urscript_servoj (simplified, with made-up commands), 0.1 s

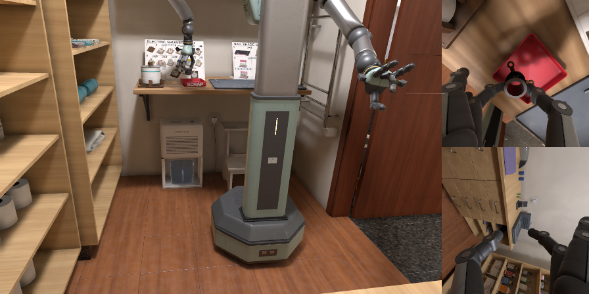R joints -42 24 -126 63 -4 -14 -58, -694 -150 1045, -92 25 -30, -32 -6 95, 44, tips 0 -31 145, 23 102 129, 0 30 147, -23 102 129. L joints 87 56 -114 88 -64 -1 -100, 512 395 967, -1 0 -100, 74 -68 0, 32, tips 0 26 145, 23 -83 143, 0 -24 146, -23 -85 142. Torso joints 914. Base. Camera -1508 470 1220, 92 -14 -37, -14 -99 4
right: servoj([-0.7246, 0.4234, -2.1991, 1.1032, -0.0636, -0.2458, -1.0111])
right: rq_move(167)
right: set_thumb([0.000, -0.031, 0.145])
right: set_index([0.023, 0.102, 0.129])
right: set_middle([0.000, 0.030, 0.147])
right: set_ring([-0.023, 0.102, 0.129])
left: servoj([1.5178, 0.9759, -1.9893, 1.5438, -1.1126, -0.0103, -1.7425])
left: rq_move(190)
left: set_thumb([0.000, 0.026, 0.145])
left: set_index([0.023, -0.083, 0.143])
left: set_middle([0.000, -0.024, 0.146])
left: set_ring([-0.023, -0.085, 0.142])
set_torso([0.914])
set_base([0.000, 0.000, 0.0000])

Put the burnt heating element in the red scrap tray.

right: servoj([-0.7247, 0.4219, -2.1985, 1.1010, -0.0648, -0.2451, -1.0104])
right: rq_move(166)
right: set_thumb([0.000, -0.032, 0.145])
right: set_index([0.023, 0.102, 0.130])
right: set_middle([0.000, 0.030, 0.146])
right: set_ring([-0.023, 0.102, 0.130])
left: servoj([1.4996, 0.8376, -1.9901, 1.4418, -1.1001, 0.0199, -1.6345])
left: rq_move(219)
left: set_thumb([0.000, 0.013, 0.141])
left: set_index([0.023, -0.080, 0.144])
left: set_middle([0.000, -0.004, 0.139])
left: set_ring([-0.023, -0.081, 0.144])
